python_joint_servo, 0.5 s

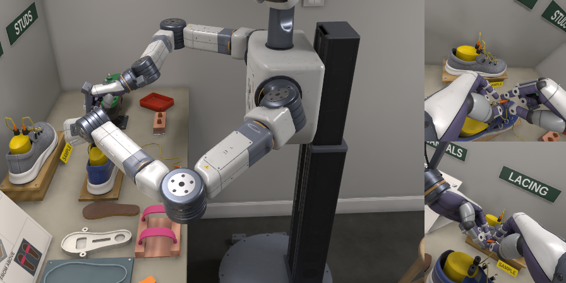R joints 90 31 -91 112 26 -60 94, 609 23 211, 40 35 -85, 88 12 46, 0, tips 16 40 125, 16 56 126, 7 44 66, -10 42 59, -22 41 54. L joints 70 43 -66 95 90 -44 63, 616 44 200, -18 -83 -52, -98 9 18, 6, tips 15 -32 124, 15 -62 125, 6 -43 74, -10 -40 65, -21 -39 58. Torso joints 632. Base. Camera 272 1180 870, -2 -84 -54, -100 3 -1
right.servo_j([1.565, 0.545, -1.590, 1.949, 0.450, -1.050, 1.635])
right.gripper.move(0.000)
right.move_thumb(0.016, 0.040, 0.125)
right.move_index(0.016, 0.056, 0.126)
right.move_middle(0.007, 0.044, 0.066)
right.move_ring(-0.010, 0.042, 0.059)
right.move_little(-0.022, 0.041, 0.054)
left.servo_j([1.228, 0.750, -1.156, 1.651, 1.567, -0.764, 1.098])
left.gripper.move(0.006)
left.move_thumb(0.015, -0.032, 0.124)
left.move_index(0.015, -0.062, 0.125)
left.move_middle(0.006, -0.043, 0.074)
left.move_ring(-0.010, -0.040, 0.065)
left.move_little(-0.021, -0.039, 0.058)
torso.move(0.632)
base.move(0.000, 0.000, 0.000)

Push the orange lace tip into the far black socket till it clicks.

right.servo_j([1.607, 0.548, -1.635, 1.939, 0.472, -0.971, 1.488])
right.move_thumb(0.017, 0.047, 0.122)
right.move_index(0.017, 0.048, 0.124)
right.move_ring(-0.010, 0.042, 0.060)
left.servo_j([1.196, 0.810, -1.131, 1.673, 1.570, -0.732, 1.068])
left.move_ring(-0.010, -0.040, 0.066)
left.move_little(-0.021, -0.039, 0.059)
